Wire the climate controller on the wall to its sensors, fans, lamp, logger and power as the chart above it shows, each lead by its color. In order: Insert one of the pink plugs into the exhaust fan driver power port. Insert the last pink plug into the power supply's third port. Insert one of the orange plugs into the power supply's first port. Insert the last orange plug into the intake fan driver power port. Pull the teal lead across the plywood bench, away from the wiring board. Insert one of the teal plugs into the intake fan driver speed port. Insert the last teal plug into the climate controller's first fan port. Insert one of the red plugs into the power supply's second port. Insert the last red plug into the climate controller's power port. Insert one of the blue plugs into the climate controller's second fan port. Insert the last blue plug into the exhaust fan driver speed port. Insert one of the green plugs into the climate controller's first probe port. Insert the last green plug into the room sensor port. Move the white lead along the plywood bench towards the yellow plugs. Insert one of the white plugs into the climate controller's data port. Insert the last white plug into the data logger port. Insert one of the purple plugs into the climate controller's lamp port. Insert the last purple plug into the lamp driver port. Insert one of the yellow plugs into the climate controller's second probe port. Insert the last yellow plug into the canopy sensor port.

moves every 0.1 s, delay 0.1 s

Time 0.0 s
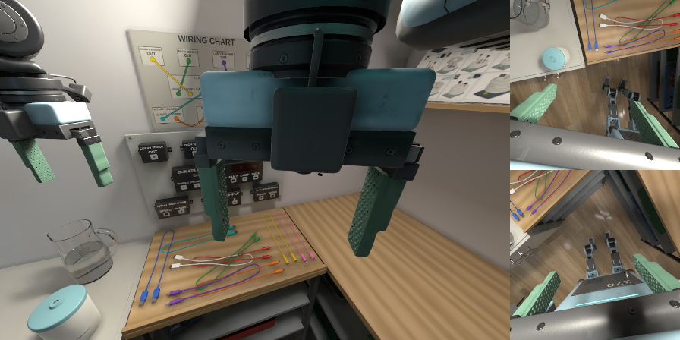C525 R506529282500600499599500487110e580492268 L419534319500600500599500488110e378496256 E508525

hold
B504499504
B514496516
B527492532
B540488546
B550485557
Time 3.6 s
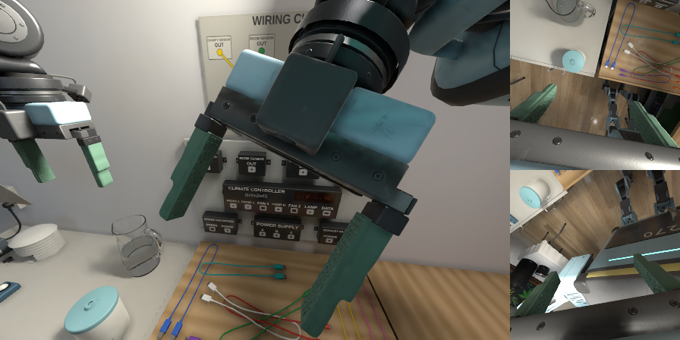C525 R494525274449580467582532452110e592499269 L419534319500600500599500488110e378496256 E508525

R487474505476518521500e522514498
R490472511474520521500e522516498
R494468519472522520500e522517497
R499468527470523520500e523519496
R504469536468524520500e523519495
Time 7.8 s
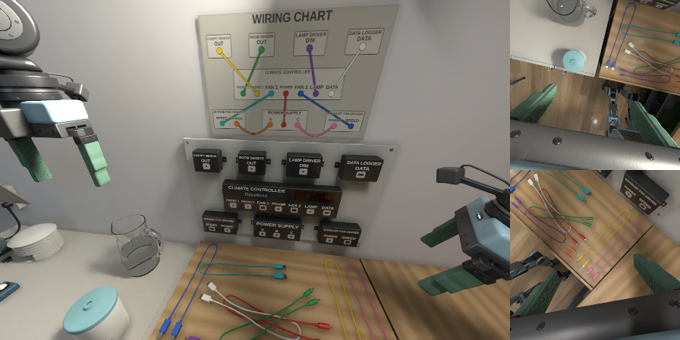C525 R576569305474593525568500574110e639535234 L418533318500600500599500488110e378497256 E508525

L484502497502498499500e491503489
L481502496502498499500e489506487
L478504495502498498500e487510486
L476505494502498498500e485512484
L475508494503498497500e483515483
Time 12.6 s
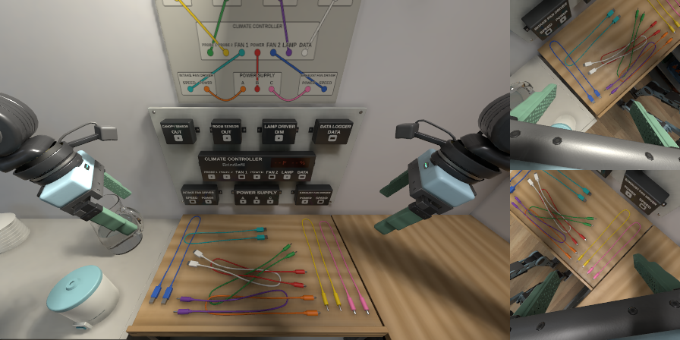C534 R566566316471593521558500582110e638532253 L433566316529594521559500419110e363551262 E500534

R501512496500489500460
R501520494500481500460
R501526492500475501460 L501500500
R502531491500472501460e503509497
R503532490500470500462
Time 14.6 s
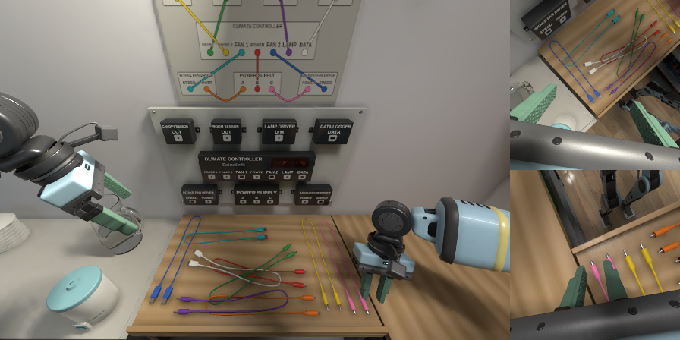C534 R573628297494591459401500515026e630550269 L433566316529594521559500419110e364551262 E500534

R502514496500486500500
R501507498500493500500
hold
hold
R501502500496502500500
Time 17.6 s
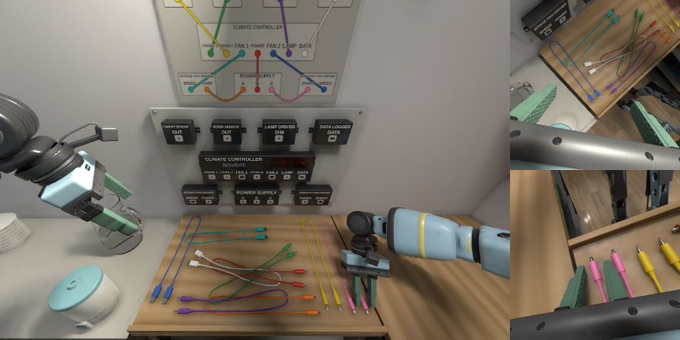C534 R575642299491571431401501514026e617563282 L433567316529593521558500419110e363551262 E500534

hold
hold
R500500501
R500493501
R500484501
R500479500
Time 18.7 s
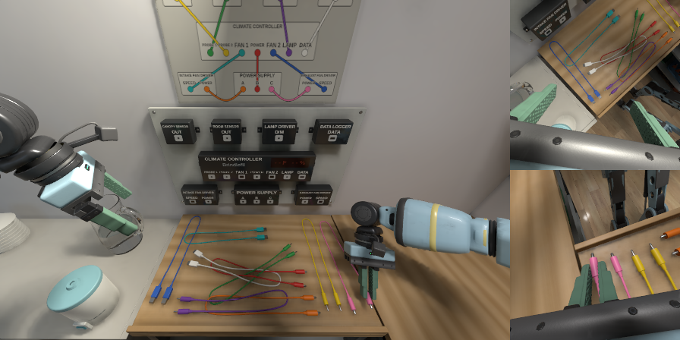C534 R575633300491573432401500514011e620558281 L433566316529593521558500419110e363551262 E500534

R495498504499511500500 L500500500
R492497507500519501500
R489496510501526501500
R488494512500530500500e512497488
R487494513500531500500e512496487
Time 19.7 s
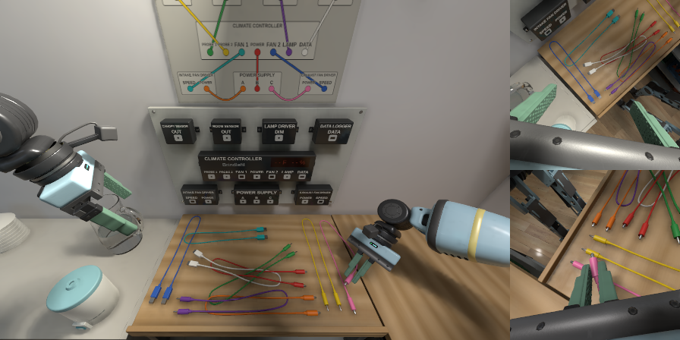C534 R565629311444573461444501583011e629557270 L433566316529593521558500419110e363551262 E500534

R491495515500532500500e513497480
R491493516500531500500e511495482
R491494516500531500500e509494485
R492495516500531500500e507493488
R494495515500531500500e506493489
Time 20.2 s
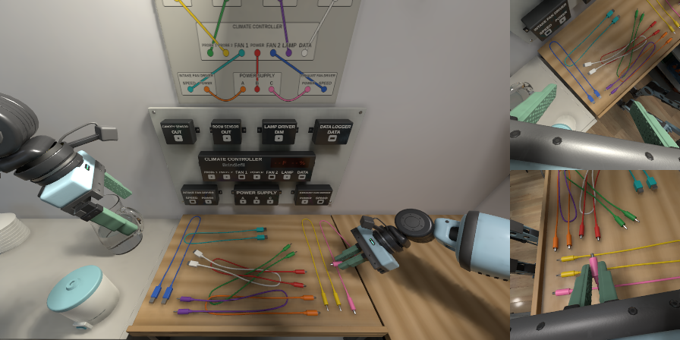C534 R560626319433574499499500600011e636554260 L433566316529593521558500419110e363551262 E500534

R495495513500527500500e503490495
R495496511500523500500e500487501
R495496511500521500500e499488503
R496496510499519501500e499490503
R497497508499518501500e499495503
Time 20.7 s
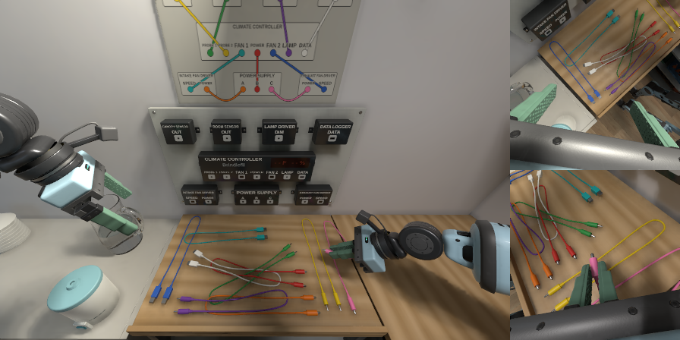C534 R557624326441574531546500589011e637549258 L433567316529593521558500419110e363551262 E500534

R497497507500517500500e500505500
R498497508500518500500e500514499
R499496510500522500500e499519499
R498496511499524500500e497523502
R497494513500527500500
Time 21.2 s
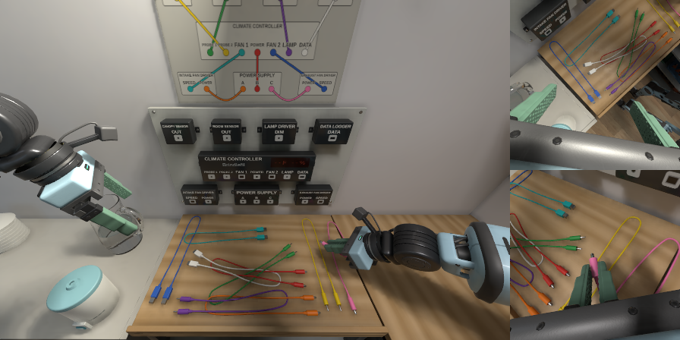C534 R556622331454575548573500568011e636552259 L433566316529593521558500419110e363551262 E500534

R498495513500530500500
R497493516500532501500
R495493519500532501500
R493492527500527500500
R490490535500521500500e468503538
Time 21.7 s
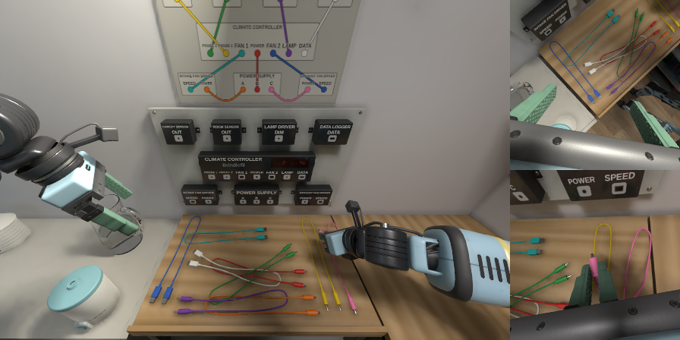C534 R554619339486575565598501521011e629562269 L433567316529593521558500419110e363551262 E500534

R490490534500513500500
R492493525499506500500
R496496515500502500500
hold
hold
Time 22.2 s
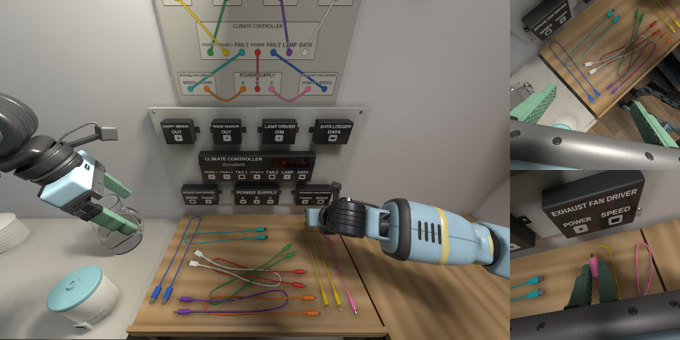C534 R550615353501575566600500499011e618562282 L433566316529593521558500419110e364551262 E500534

hold
R497501508501500500500
R494501516503500500500
R494501519504500500500
R496501518503500500500
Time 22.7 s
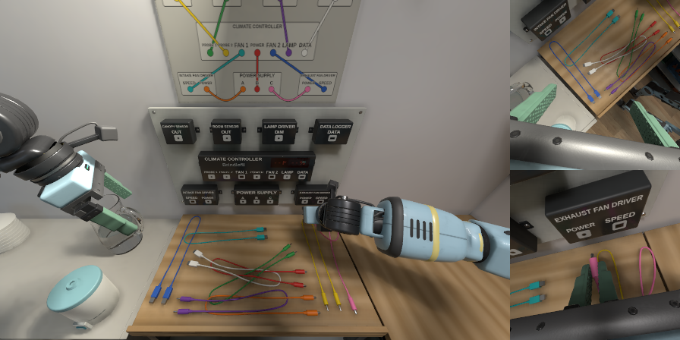C534 R548615357500573568600500499011e615563283 L433566316529593521558500419110e363551262 E500534

R498500515
R499500512501500500500
R500500510e495497504
R500500508
R500499508
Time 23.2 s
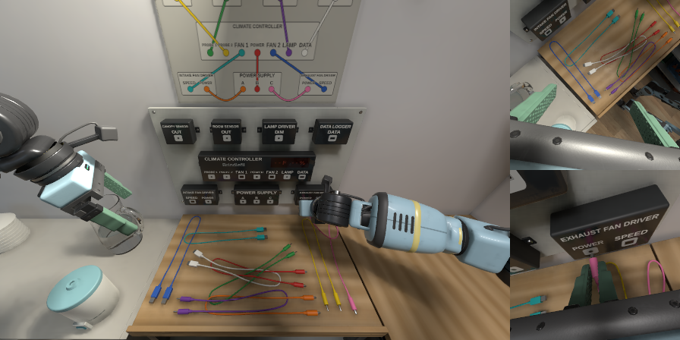C534 R547616364501571570600500499011e612564286 L433566316529593521558500419110e363551262 E500534

R501501508
hold
hold
hold
R501500509501501500500
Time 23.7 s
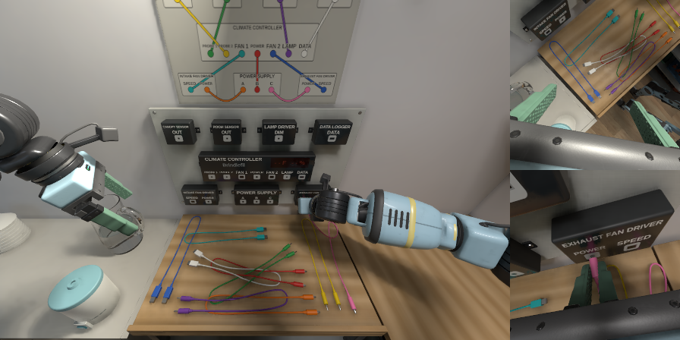C533 R547616367500571570600500499011e611563287 L433567316529593521558500419110e363552262 E500534

R501500512
R501500512502500500500
hold
R501500505
R501500503501500500500
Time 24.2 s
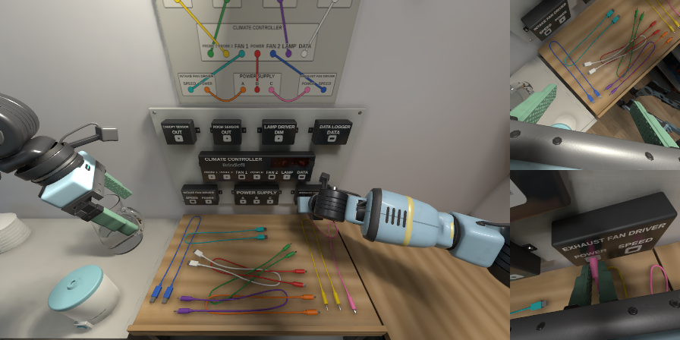C533 R547616368500571570600500499011e610564288 L433567316529593521558500419110e363551262 E500534

R501500501
R500500499
hold
R500500499
hold
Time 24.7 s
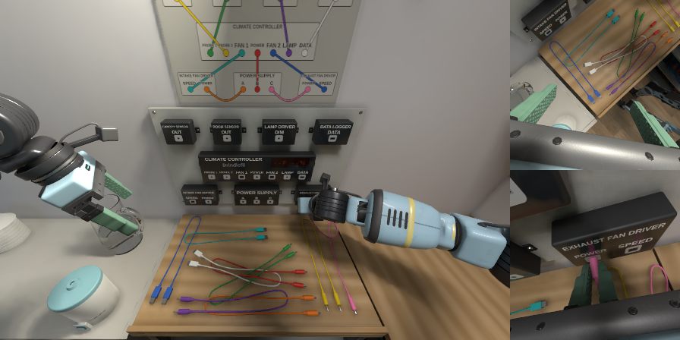C534 R547616367500571570600500499011e611564287 L433567316529593521558500419110e363551262 E500534

hold
R500500498500500500513
hold
hold
R501500500
R500496496
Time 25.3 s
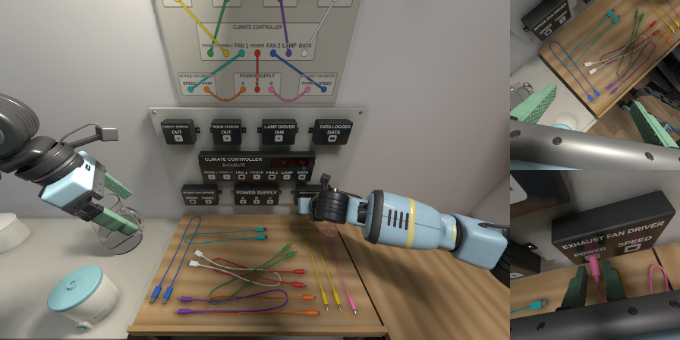C534 R547616367500571571600500499024e611564287 L433567316529593521558500419110e363551262 E500534

R500489489
R500482480
R500479472e512489493
R500480463500498500503e515487490
R499484453499494500500
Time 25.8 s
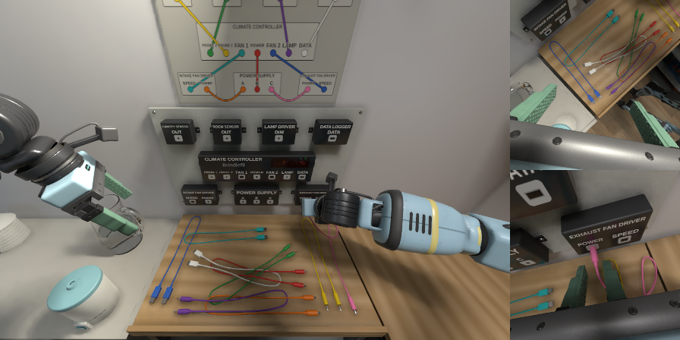C534 R547608357500571571600500499024e615561284 L433567316529593521558500419110e363551262 E500534

R500490454499486499500
R501497465499476499500
R501502476499470499500
R501503482499468499500
R501504484498468499500e521486472
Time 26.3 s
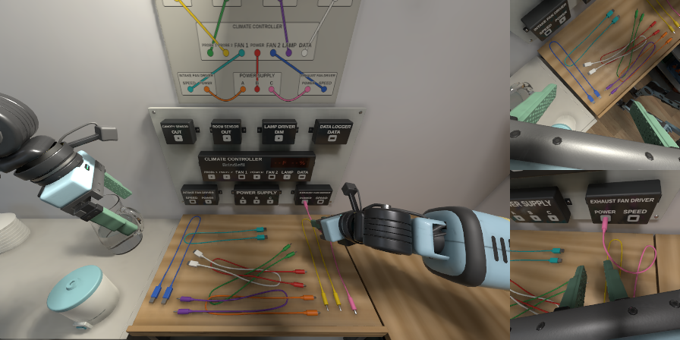C534 R547604338475572565593500536027e629557271 L433566316529593521558500419110e363551262 E500534

R502504484498468499500e516484477
R502503485499469500500e511486482
R503503486500472500500e507491487
R504503486500474499500e505494491
R504506485500475498500
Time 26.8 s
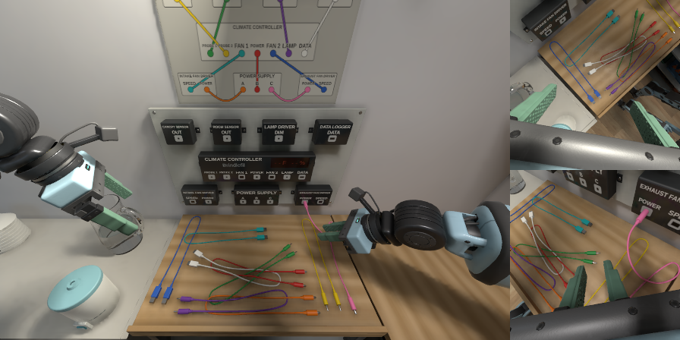C534 R548607330446574541560500580027e636550259 L433567316529593521558500419110e363551262 E500534

R503506485500474499500
R504507484500472499500
R505509482500470499500
R505510481501468499500
R505511481501467499500
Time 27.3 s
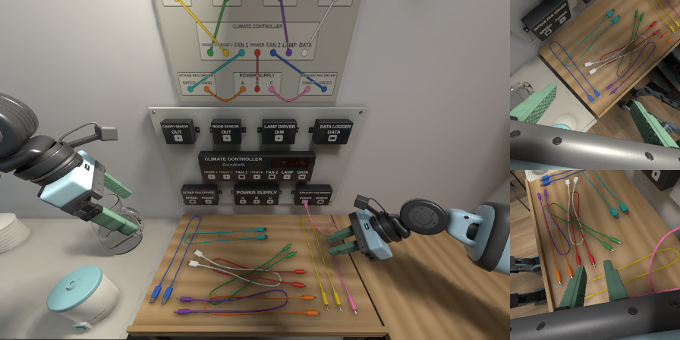C534 R551610321434575509514500599027e637552258 L433566316529593521558500419110e363551262 E500534

R506511482501468498500e492504514
R507512482501468498500e490502517
R508512483501468498500
R509513483500469498500
R509513483501469498500
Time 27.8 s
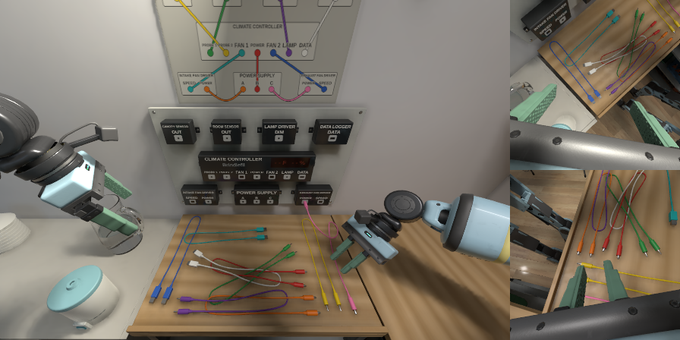C534 R555616311441576472456498590027e633555265 L433567316529593521558500419110e363551262 E500534

R509514483501468499500
R510514484501468499500e486503518
R511514485501469498500
R511515485501469498500
R511516484501469498500
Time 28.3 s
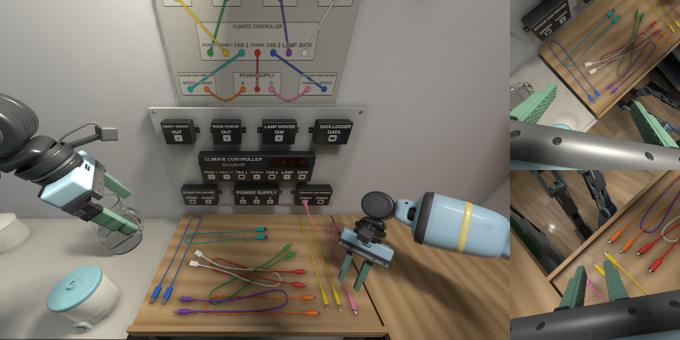C534 R560623302467577446413498550027e626557274 L433567316529593521558500419110e363551262 E500534

R511515486501470498500
R510515487501471499500e488500512
R509513489501477499500e490496511
R506509493501484499500
R504505496500491499500
